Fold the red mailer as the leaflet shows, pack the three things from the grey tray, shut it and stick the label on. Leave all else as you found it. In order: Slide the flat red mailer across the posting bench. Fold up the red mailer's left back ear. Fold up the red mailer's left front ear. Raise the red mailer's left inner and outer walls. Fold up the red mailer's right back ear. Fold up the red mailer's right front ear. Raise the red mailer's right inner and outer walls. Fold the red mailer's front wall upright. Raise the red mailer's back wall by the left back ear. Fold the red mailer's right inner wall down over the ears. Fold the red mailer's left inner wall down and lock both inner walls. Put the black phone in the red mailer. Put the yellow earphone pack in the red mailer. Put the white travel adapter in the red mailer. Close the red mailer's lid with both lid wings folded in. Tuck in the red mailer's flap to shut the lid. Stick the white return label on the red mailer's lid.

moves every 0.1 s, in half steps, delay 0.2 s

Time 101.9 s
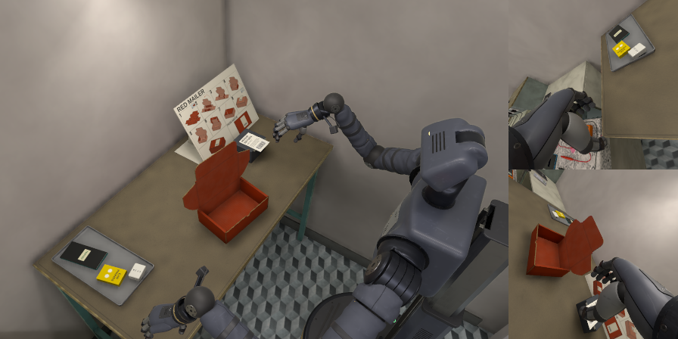C547 R541738514471595512406474477063t515508625i521586625m504586625r488586622l473588609e630756511 L451769349497599489599501486062t515492624i521414625m504415625r487414622l472412609e539742305

hold
B504500501
B514500504
B526500509
B538500513
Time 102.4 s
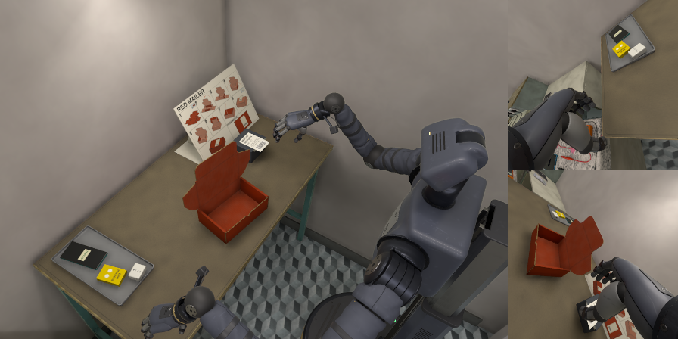C547 R541737514471595512406474477063t515508625i521586625m504586625r488586622l473588609e629756512 L451768349497599489599501486062t515492624i521414625m504415625r487414622l472412609e538742305

B549501517
B556501519
B560501519
B561501519
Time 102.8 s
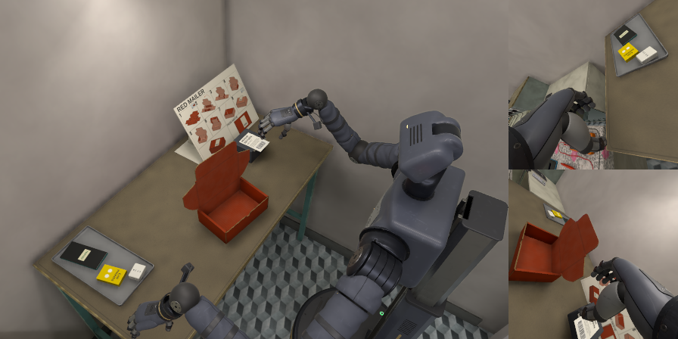C547 R523738519470595511407474474063t515508625i521586625m504586625r488586622l473588609e611756520 L439768351498599489599501490062t515492624i521414625m504415625r487414622l472412609e528742309

L501500498 B559501520
L500500500 B554501518
L502498500 B546501515
B536501511
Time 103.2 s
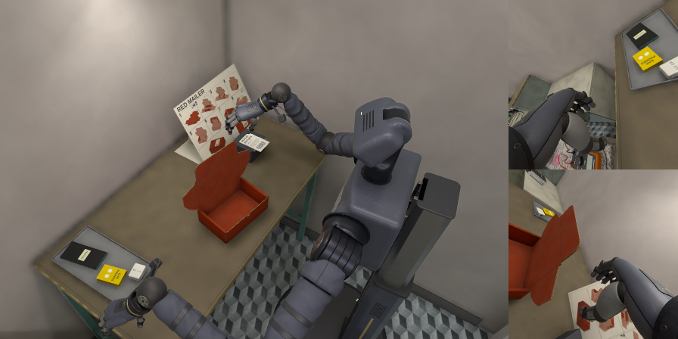C547 R492738525470595509409474468063t515508625i521586625m504586625r488586622l473588609e581756532 L419769352499599489600501496062t515492624i521414625m504415625r487414622l472412609e511742316

B524500507
B511500502
L506496499 B502500496
B499500486
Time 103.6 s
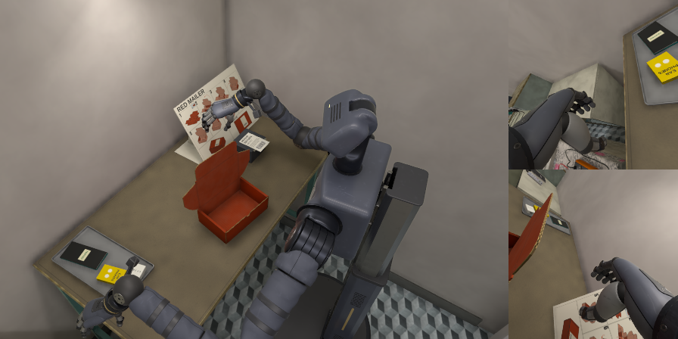C547 R472738528470595508410475465063t515508625i521586625m504586625r488586622l473588609e561756538 L406769353499599489600501500062t515492624i521414625m504415625r487414622l472412609e499742320

B499500472
R499502504 L497500505 B500500460
R499502506 B500500450
L499500504 B500500442
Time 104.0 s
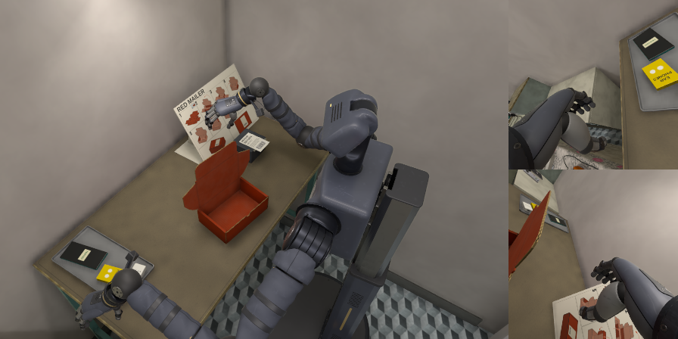C547 R478737532470595509409474468063t515508625i521586625m504586625r488586622l473588609e566756539 L403769360498599489600501496062t515492624i521414625m504415625r487414622l472412609e495742324

R504498501 B500500435
R504498501 L503498501 B500500429
B500500426
B500500425
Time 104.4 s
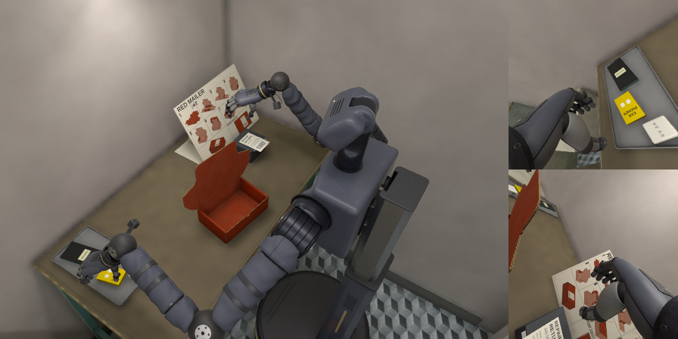C547 R499738550472595514405474485063t515508625i521586625m504586625r488586622l473588609e586756540 L395769393497599489598501478062t515492624i521414625m504415625r487414622l472412609e479742342

B500500426
B500500429
B500500434
B500500441
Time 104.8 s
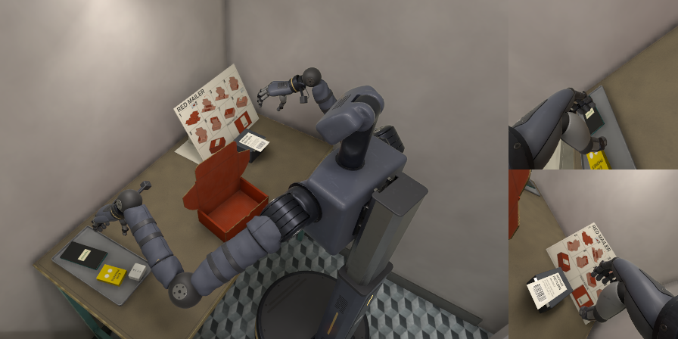C547 R530738566476595520404474507063t515508625i521586625m504586625r488586622l473588609e614756537 L393769438494599490590501456062t515492624i521414625m504415625r487414622l472412609e463742368

B500500449
R499500499 L500500497 B500500459
B500500471
R497500497 L498500496 B500500483
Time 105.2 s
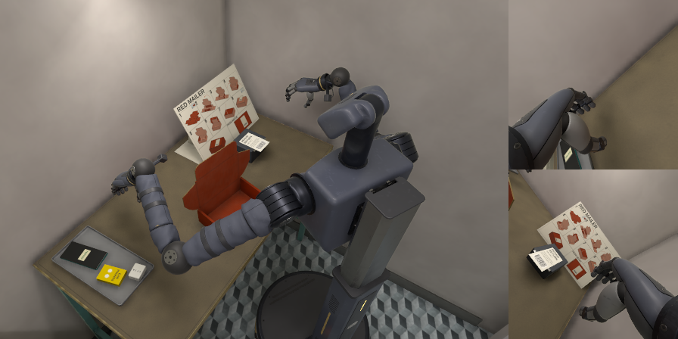C547 R558738574480595524407474525063t515508625i521586625m504586625r488586622l473588609e634756529 L399769473492599491580501441062t515492624i521414625m504415625r487414622l472412609e455742391

L497500495
R496498499
hold
R500500500
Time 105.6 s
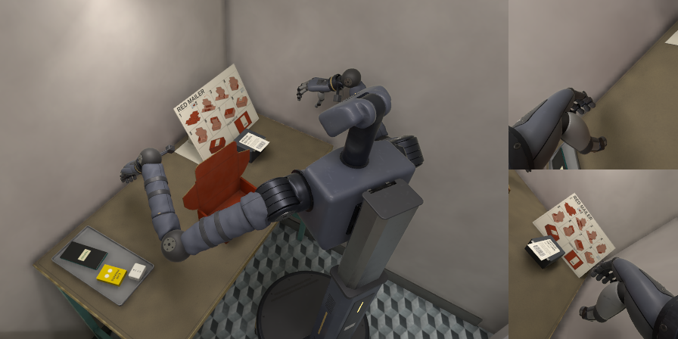C547 R567738575482595525408474531063t515508625i521586625m504586625r488586622l473588609e641756526 L403769483492599492577501436062t515492624i521414625m504415625r487414622l472412609e453742399

hold
hold
hold
L490504484501486498500t500501500r500499500
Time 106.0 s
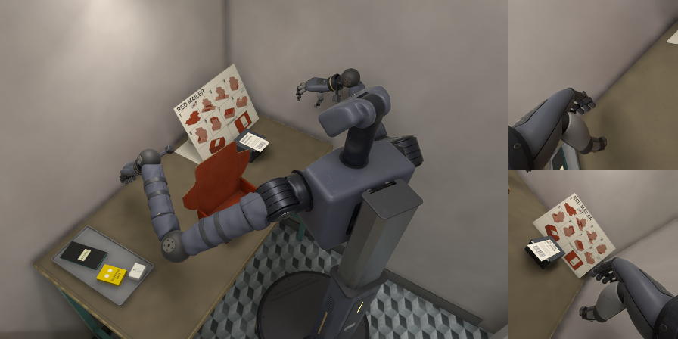C547 R566738575482595525408474531063t515508625i521586625m504586625r488586622l473588609e640756526 L402769483492599492577501436062t515492624i521414625m504415625r487414622l472412609e453742398

L480508468504470498500t500509500i500491500m500491500r500491500l501494498
L477510462504466498500t500517500i500483500m500483500r500483500l500487495
L477510462504466498500t500518499i500485500m500481500r500482500l500486494
L479508463504466498500m500488500l499490495
